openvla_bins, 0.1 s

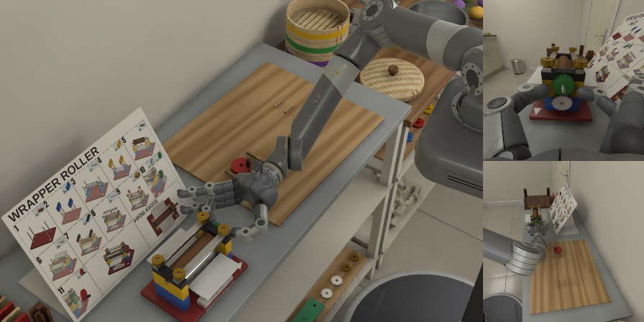R -46 153 1674, -60 62 -50, -79 -42 44, 46, tips 0 -36 158, 30 122 160, 0 33 160, -30 121 160. Base. Camera 1397, -2 -70 -71

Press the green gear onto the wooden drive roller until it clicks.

128 128 128 128 128 128 79 128 128 128 128 128 128 128 128 128 128 128 128 128 128 128
